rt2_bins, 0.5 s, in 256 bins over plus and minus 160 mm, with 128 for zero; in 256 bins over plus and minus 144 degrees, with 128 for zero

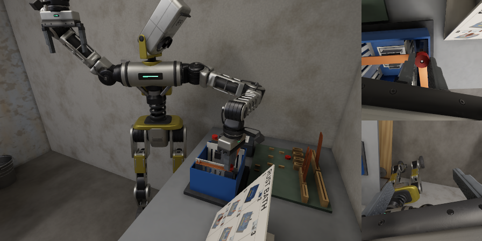R 313 -255 564, 0 0 -100, 0 -100 0, 110. L 467 327 171, -1 -1 -100, 75 -66 0, 24. Base. Camera 1059 177 601, -92 -4 -39, -3 100 -2

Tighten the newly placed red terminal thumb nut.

0 128 128 128 128 128 128 0 128 128 128 128 128 79 255 128 128 128
